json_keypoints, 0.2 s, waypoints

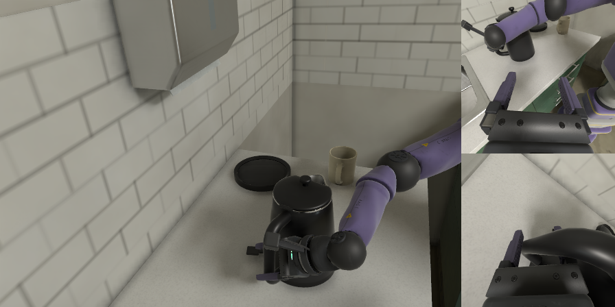R 574 -192 101, 58 -65 -50, -34 -75 57, 49. L 321 117 204, 6 -97 -22, -97 -1 -23, 68. Camera 780 282 649, -28 -82 -50, -93 36 -8
{"right": {"points": [504.7, -114.4, 160.2, 586.2, -166.3, 81.1, 562.7, -217.5, 120.3]}, "left": {"points": [313.8, 233.6, 230.2, 278.7, 116.3, 193.6, 364.3, 117.3, 213.8]}}

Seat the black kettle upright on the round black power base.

{"right": {"points": [505.7, -114.7, 166.2, 585.0, -169.3, 88.0, 564.0, -215.9, 124.5]}, "left": {"points": [314.7, 233.4, 230.0, 279.6, 116.1, 193.3, 365.2, 117.1, 213.7]}}
